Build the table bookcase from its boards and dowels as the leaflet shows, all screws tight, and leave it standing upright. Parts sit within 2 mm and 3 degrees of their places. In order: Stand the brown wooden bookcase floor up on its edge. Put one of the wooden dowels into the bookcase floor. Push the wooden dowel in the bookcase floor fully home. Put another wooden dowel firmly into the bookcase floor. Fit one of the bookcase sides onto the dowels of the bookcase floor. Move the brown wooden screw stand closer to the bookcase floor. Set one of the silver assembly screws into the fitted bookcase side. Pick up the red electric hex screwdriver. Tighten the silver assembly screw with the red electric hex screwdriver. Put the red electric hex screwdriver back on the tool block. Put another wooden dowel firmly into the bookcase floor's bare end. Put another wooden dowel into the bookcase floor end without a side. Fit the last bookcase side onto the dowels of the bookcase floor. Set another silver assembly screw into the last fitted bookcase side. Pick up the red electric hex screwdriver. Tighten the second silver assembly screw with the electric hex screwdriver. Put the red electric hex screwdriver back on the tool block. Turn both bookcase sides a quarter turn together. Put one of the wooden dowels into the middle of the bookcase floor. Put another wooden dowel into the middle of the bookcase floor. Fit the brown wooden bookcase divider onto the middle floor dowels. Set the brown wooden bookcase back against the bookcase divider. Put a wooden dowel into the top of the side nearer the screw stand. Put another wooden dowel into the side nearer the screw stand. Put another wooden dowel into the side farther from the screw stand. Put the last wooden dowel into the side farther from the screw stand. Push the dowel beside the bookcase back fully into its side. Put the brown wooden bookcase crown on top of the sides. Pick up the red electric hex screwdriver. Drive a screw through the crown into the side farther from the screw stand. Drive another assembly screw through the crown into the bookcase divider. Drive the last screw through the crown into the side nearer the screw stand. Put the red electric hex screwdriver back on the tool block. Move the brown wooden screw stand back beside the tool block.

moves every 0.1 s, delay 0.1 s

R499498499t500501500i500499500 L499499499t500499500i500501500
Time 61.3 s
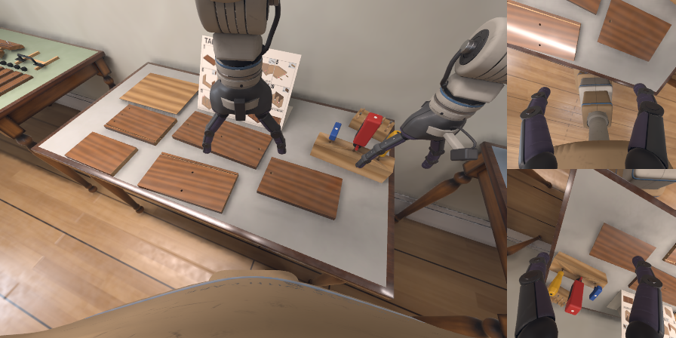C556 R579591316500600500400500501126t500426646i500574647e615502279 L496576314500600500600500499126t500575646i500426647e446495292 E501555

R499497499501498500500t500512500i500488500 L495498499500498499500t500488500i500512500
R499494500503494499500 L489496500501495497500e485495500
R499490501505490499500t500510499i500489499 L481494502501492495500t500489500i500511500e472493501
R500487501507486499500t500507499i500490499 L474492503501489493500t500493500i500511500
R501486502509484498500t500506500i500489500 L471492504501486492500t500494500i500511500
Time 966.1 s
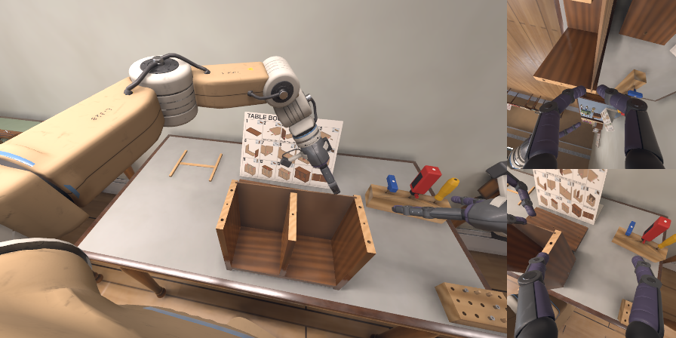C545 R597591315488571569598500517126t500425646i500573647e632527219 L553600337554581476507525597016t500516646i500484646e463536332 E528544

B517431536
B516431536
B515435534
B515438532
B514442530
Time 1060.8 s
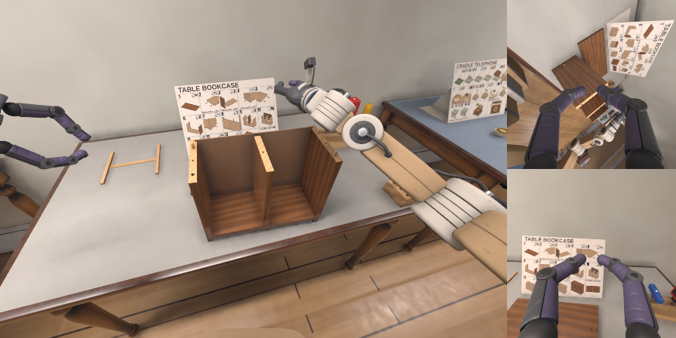C545 R525560401473513595596501527017t500483646i500516647e585571295 L419558325542574552500443582016t500516646i500484646e362533253 E500544

hold
hold
hold
hold
hold
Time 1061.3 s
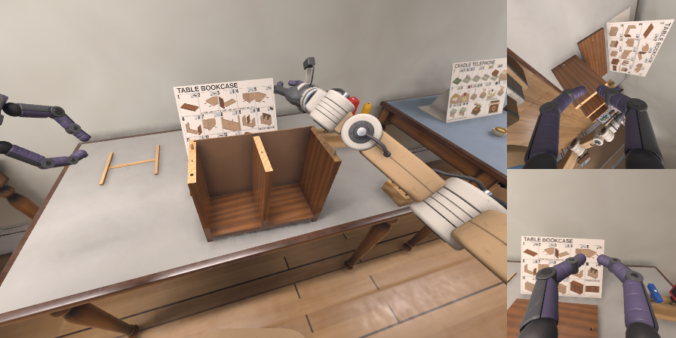C545 R525560402473513595596500527017t500483646i500516647e584571296 L418558326542574552500443582016t500516646i500484646e362533254 E500544

R512503496499501500500
R524510493497503500500
R537516490495505500500
R545520488494505500500e526509487
R549522488494506500500e529508485
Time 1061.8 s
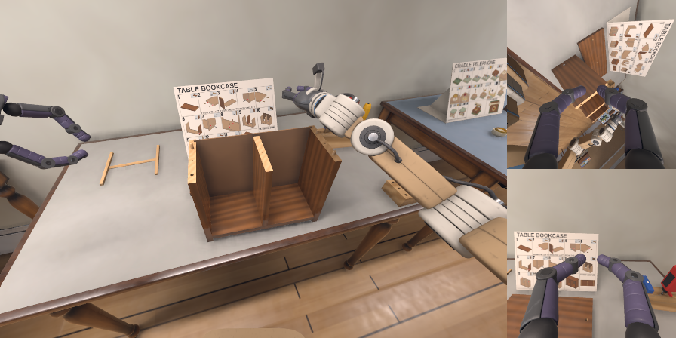C545 R536565399478518596597502522016t500483646i500516647e593575292 L419558326542574552500443582016t500516646i500484646e362533254 E500544

R551523488493506500500e528508483
R550523488493506500500e525507483
R550523488493506500500
R550523487493507500500e517511481
R549522488493507500500e514510482
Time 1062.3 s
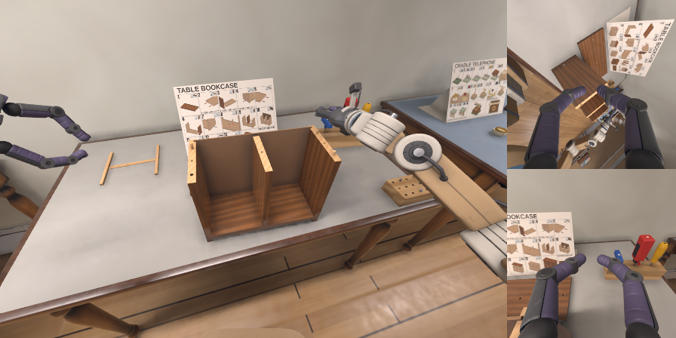C545 R563578393488529595599504511016t500483646i500516647e606580281 L418558326542574552500443582016t500516646i500484646e362533254 E500544

R549522488493506500500e512510482
R550523488493506500500e511509483
R550524487493506500500
R551523488494507500500e511504485
R551522488494507500500e508505487
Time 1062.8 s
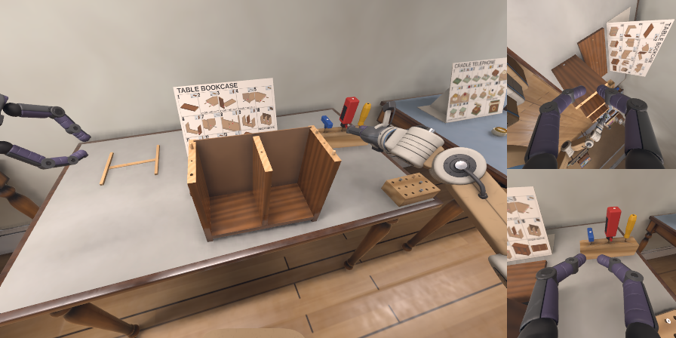C545 R590592387499541591600504499016t500483646i500516647e614584272 L418558326542574552500443582016t500516646i500484646e362533254 E500544

R550522488493506500500
R549522488493506499500
R550523488493507500500
R550523487493507500500
R549522488493507500500e510491495
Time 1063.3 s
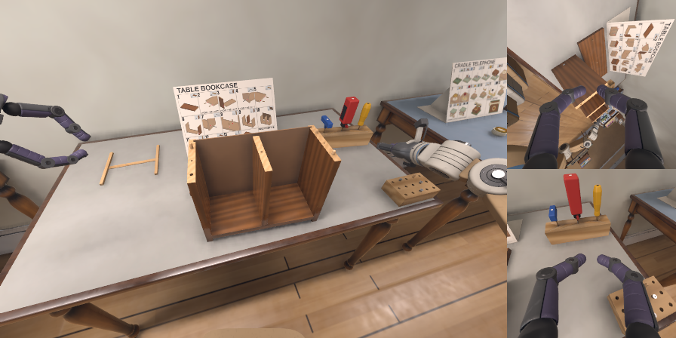C545 R616605381509552585599504487016t500483646i500516647e619583266 L418558326542574552500443582016t500516646i500484646e362533254 E500544

R549523488493507499500
R549523488493506499500
R545521488494506500500
R540517490495505500500
R530517492496504500500
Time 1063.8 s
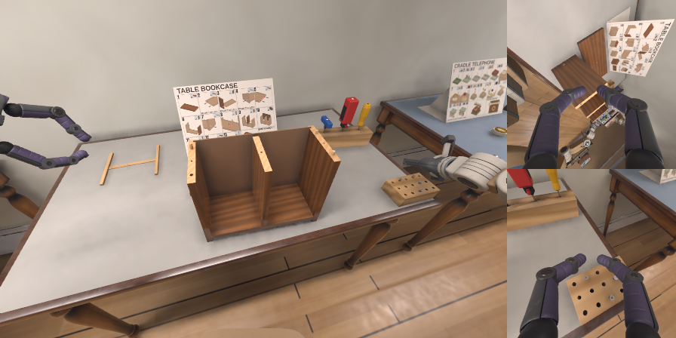C545 R642618375518561577597501476016t500483646i500516647e623579265 L418559326542574552500443582016t500516646i500484646e362533254 E500544

R521517494497503500500
R510515496498502499500
R503512498
R500507498
hold
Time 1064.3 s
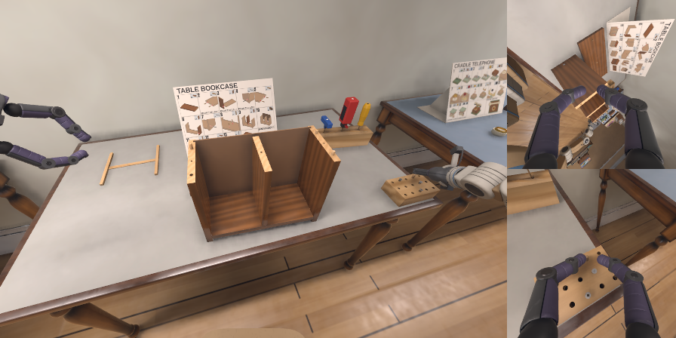C545 R650626373521564574596500473016t500483646i500516647e622580266 L418559326542574552500443582016t500516646i500484646e362533254 E500544

hold
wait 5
R499498499
R498498499
hold
R499498499
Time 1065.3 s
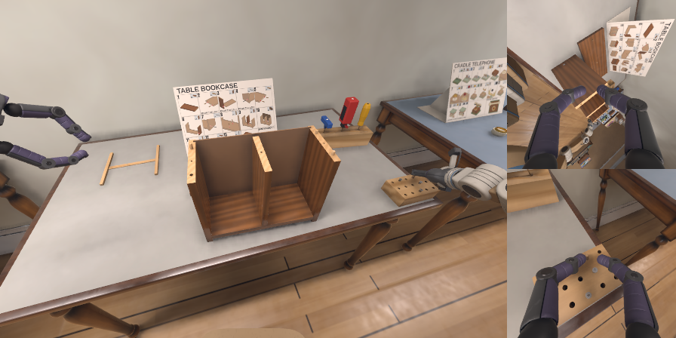C545 R649627373521564574596500473016t500483646i500516647e622580266 L418559326542574552500443582016t500516646i500484646e362533254 E500544

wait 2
R498491505
R497486510500501501500
R497491509
R497500506
R498506502
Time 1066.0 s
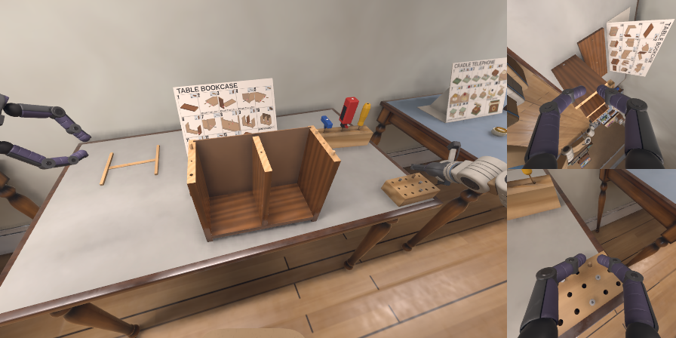C545 R648624377521565573596500472016t500483646i500516647e620578270 L418559326542574552500443582016t500516646i500484646e362533254 E500544

R499507500
R500504499
R500501498
hold
hold
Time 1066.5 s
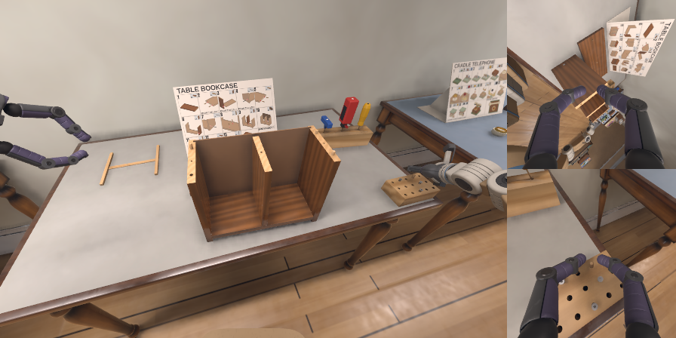C545 R648627378521564573596500472016t500483646i500516647e619579271 L418558326542574552500443582016t500516646i500484646e362533254 E500544

hold
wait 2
R500504499
R500509499500499499500
R500510499
R501509499
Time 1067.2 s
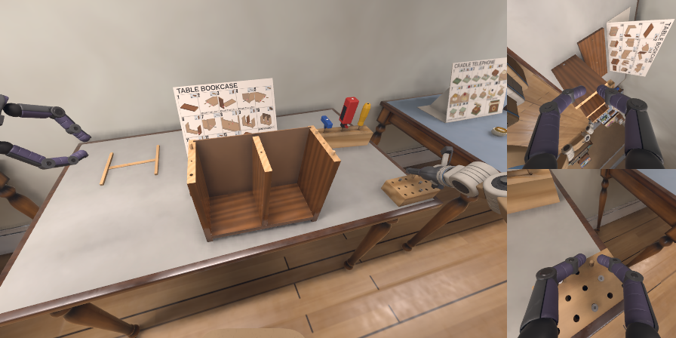C545 R648630378521564574596500473016t500483646i500516647e618579271 L418559326542574552500443582016t500516646i500484646e362533254 E500544

R500506499
R499503499
R499501498
hold
hold
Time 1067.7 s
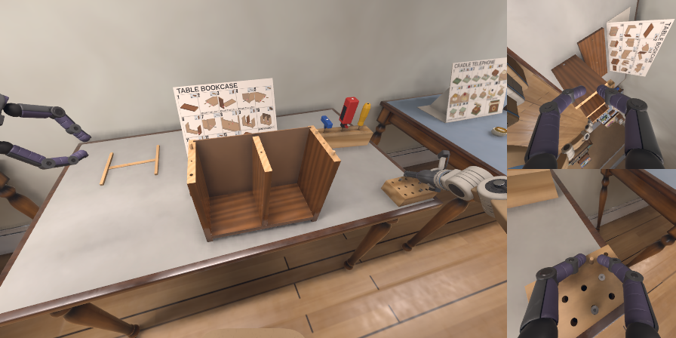C545 R648633378521564574596500473016t500483646i500516647e617580272 L418558326542574552500443582016t500516646i500484646e362533254 E500544

R500498499
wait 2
Rt500505500i500495500
hold
Rt500505500i500495500
Rt500505500i500495500
Rt500505500i500495500
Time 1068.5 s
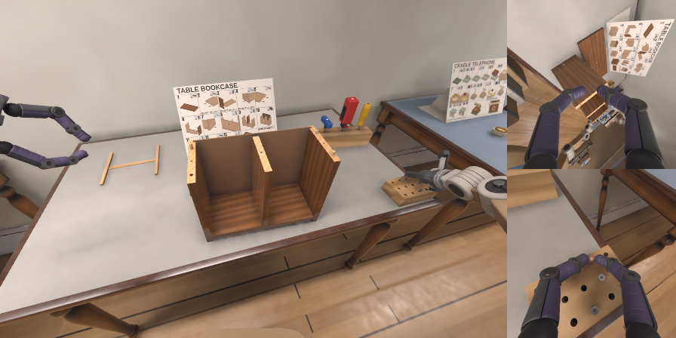C545 R648633378521564574596500473007t500489646i500512647e617580272 L418559326542574552500443582016t500516646i500484646e362533254 E500544

Rt500501499i500498499
Rt500504498i500493497
Rt500506497i500490495
hold
Rt500507497i500490496
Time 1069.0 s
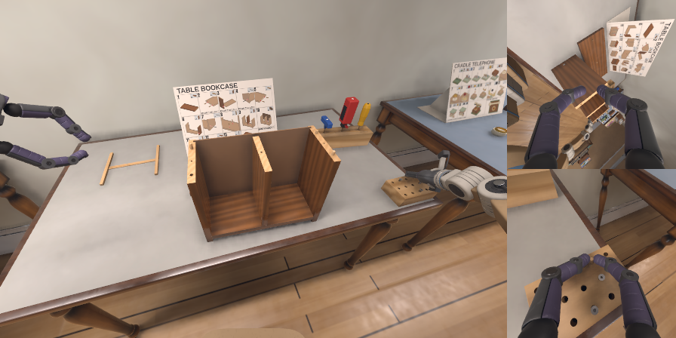C545 R648633378521564574596500473003t500490646i500510646e617580272 L418559326542574552500443582016t500516646i500484646e362533254 E500544

hold
hold
R499494499
R499489498
R500483498
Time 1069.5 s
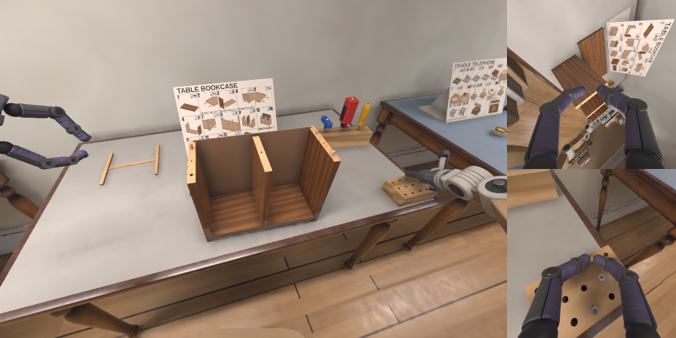C545 R648631378521564574596500473003t500490646i500510646e617579272 L418559326542574552500443582016t500516646i500484646e362533254 E500544

R500480499e507493499
R500479499e507492500
R500481498
R500487498
hold
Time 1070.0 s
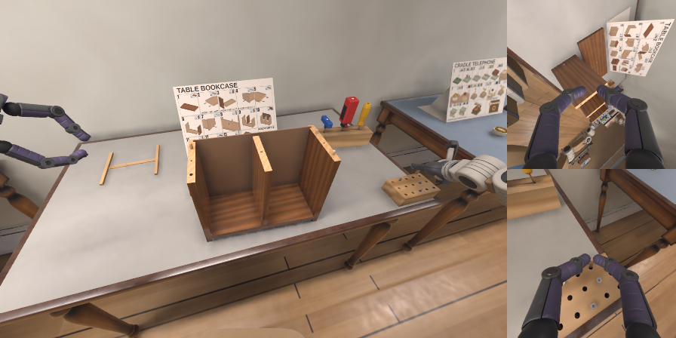C545 R649622378521564574596499473003t500490646i500510646e621577270 L418558326542574552500443582016t500516646i500484646e362533254 E500544

hold
hold
R499493499
R499487499
R500481499
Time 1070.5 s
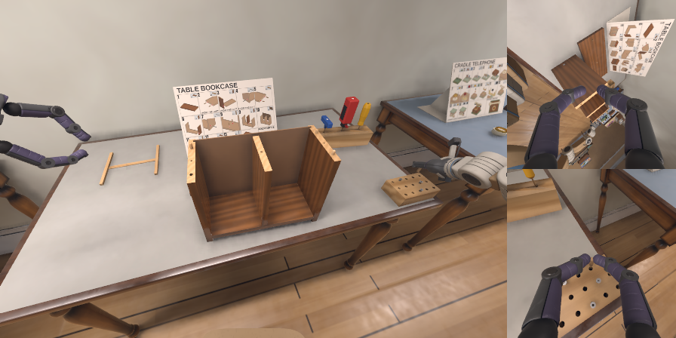C545 R648620378521564574596500473003t500490646i500510646e621576270 L418558326542574552500443582016t500516646i500484646e362533254 E500544

R500477498
R500475499
R500478499
R500486499
hold
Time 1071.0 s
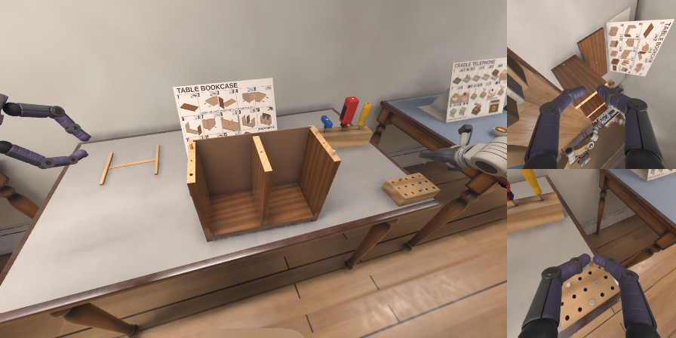C545 R648610378521564574596499473003t500490646i500510646e623573271 L418558326542574552500443582016t500516646i500484646e362533254 E500544

hold
hold
B500501500
B500510500
B499525500
B498538501
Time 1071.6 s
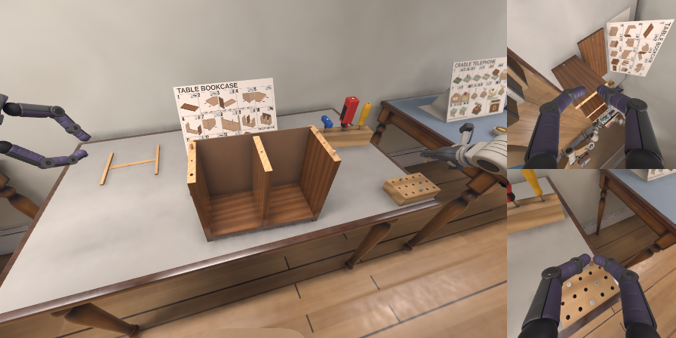C545 R648610378521564574596500473003t500490646i500510646e619573271 L418558326542575552500443582016t500516646i500484646e358533254 E500544

R494494498 B498545501
B498544501
B498533501
B499518500
hold
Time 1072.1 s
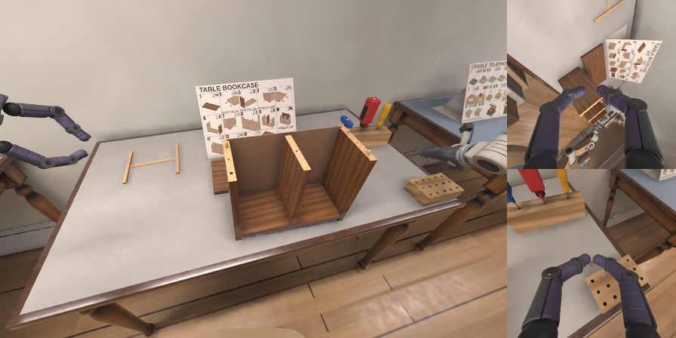C545 R649609378521564574596499473003t500490646i500510646e624573271 L419559326543574552499443582016t500516646i500484646e363533255 E500544

hold
hold
hold
hold
hold
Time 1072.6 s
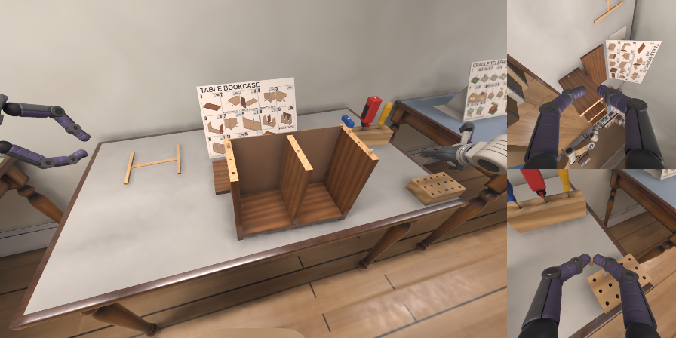C545 R648609378521564574596500473003t500490646i500510646e623573271 L418558326542574552500443582016t500516646i500484646e362533254 E500544

hold
R500489499
R499479497
R494473492500497500500
R488471485500492500500
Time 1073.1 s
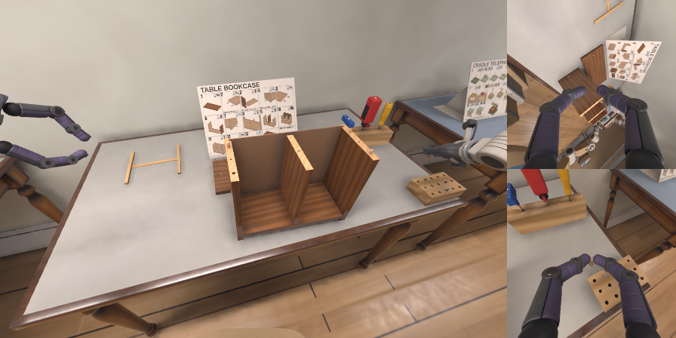C545 R648604377521564574596500473003t500490646i500510646e624571270 L418558326542574552500443582016t500516646i500484646e362533254 E500544

R479475475500487500500
R472482468500483500500
R469485464499481501500
R469486463499480501500
R469486463499480501500e516490475
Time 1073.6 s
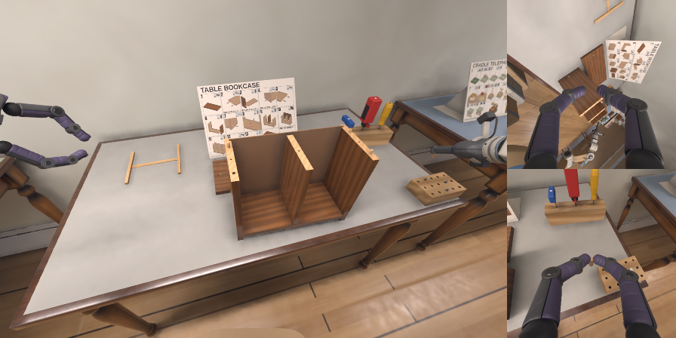C545 R635593363501564577600499499003t500490646i500510646e631571260 L418558326542574552500443582016t500516646i500484646e362533254 E500544

R469486464499480501500e520481471
R468486464499479501500e519478470
R467486463499479501500e516477472
R468486464500480501500e513477474
R467486464500479501500e510480477
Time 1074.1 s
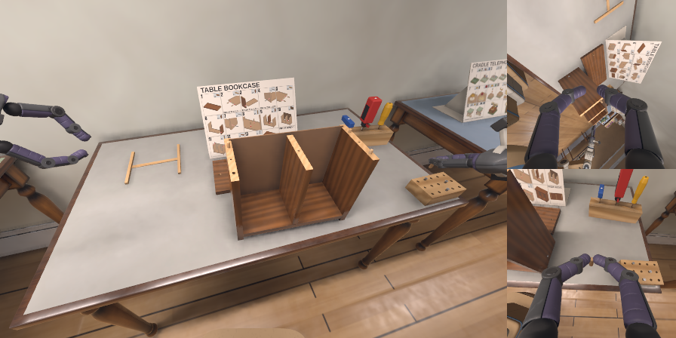C545 R618586344475564572594499534003t500490646i500510646e640561244 L418558326542574552500443582016t500516646i500484646e362533254 E500544

R466484466499479501500e507482484
R465482470499480501500e505483492
R462478478500480501500
R459474485500479501500e505464504
R465476490499483501500e503466508
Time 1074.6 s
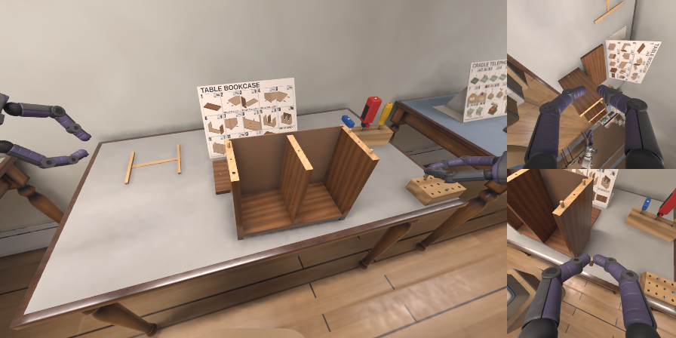C544 R598577330451564559576499565003t500490646i500510646e643549241 L418558326542574552500443582016t500516646i500484646e362533255 E500544

R474481491499487501500e499488514
R477483493500488501500e496504523
R473481494500487501500e493507530
R464476493500484501500e490502537
R459472492500481500500e487493540
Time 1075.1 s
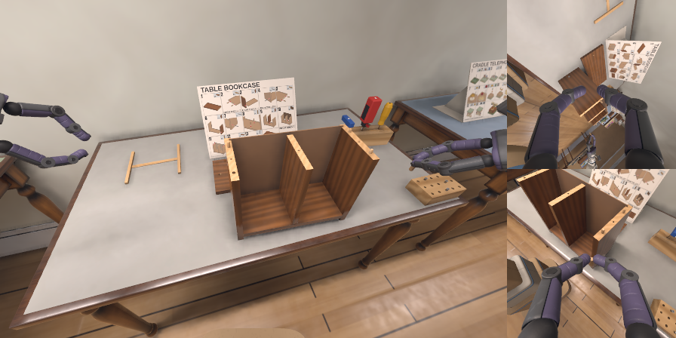C545 R583567327438564545558500581003t500490646i500510646e640546252 L418558326542574552500443582016t500516646i500484646e362533255 E500544

R456470491500480500500e486484541
R456469491500481500500e484478535
R457470492500481501500e484475533
R457470492501481501500e479474532
R457471493501481500500e475473533
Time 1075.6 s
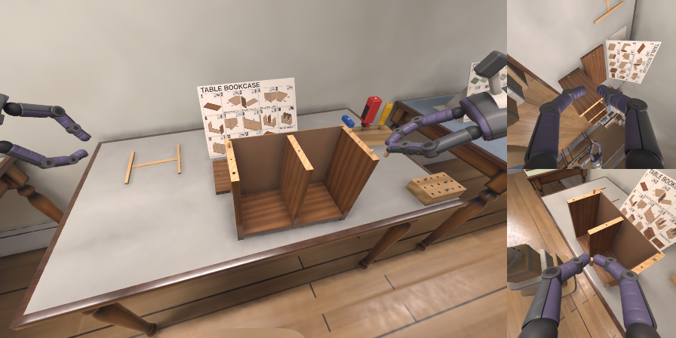C545 R559552322426564520526500597003t500490646i500510646e632536271 L418559326542574552500443582016t500516646i500484646e362533254 E500544

R455477494500483500500e475475529
R452488497500487501500e474480525
R450499501500491501500e473491526
R449508504500494501500e472498526
R448513506501496501500
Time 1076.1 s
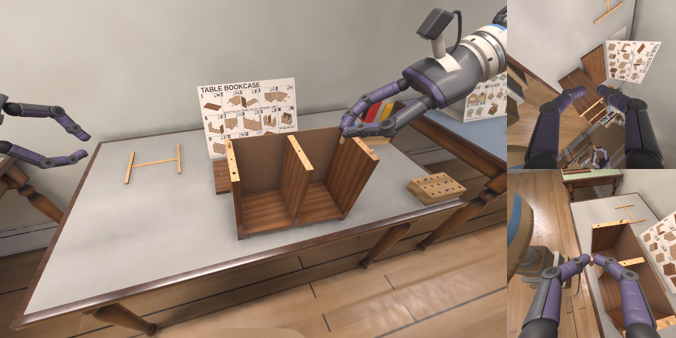C545 R534546320424565501501500600003t500490646i500510646e617527286 L418558326542574552500443582016t500516646i500484646e362534254 E500544

R449514507501497501500
R449515507500498501500
R449515507500498501500
R451514506501498501500
R455513506501498501500
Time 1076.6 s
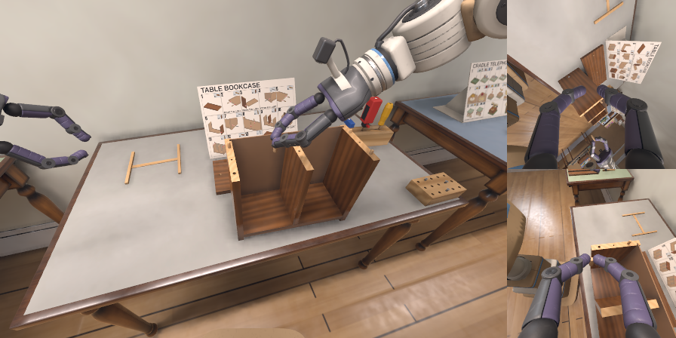C545 R506554324424565495494501600003t500490646i500510646e598529298 L418559326542574552500443582016t500516646i500484646e362533254 E500544

R465514505501498501500
R475516503
R487517501
R496515500
R500510499500500501500
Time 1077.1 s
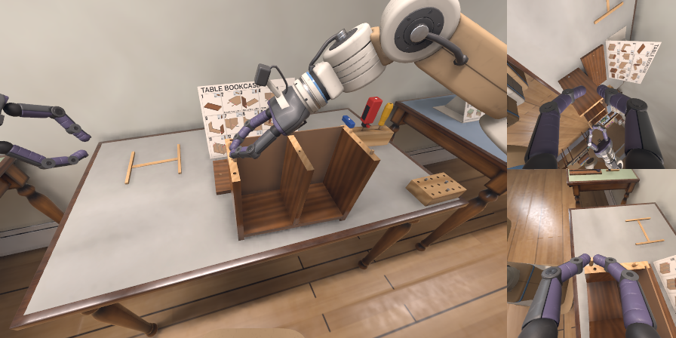C545 R491563326424565494492500600003t500490646i500510646e589533301 L419559326542574552500443582016t500516646i500484646e362533254 E500544

hold
R501500499
hold
hold
hold
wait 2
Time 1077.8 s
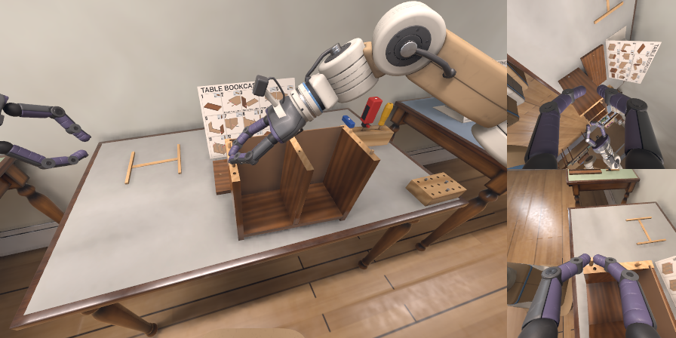C545 R491565326424564494491500600003t500490646i500510646e589534302 L418559326542574552500443582016t500516646i500484646e362533254 E500544

hold
hold
R502499498
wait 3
R501502504501501500500
R501504508501502500500
R502503506
